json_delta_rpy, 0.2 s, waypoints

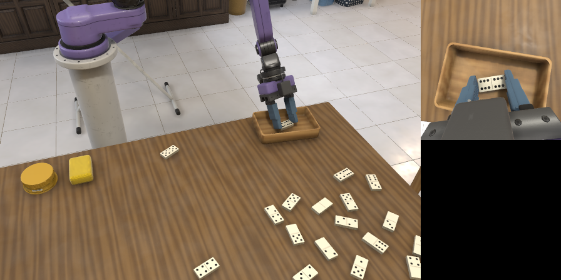R 521 186 29, 46 -29 -84, -53 -85 0, 47. Camera 713 -635 675, -35 66 -66, 89 46 -1

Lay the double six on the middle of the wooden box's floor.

{"arm": {"position": {"x": 0.0, "y": 0.0, "z": -7.0}, "grip": 0.39}}
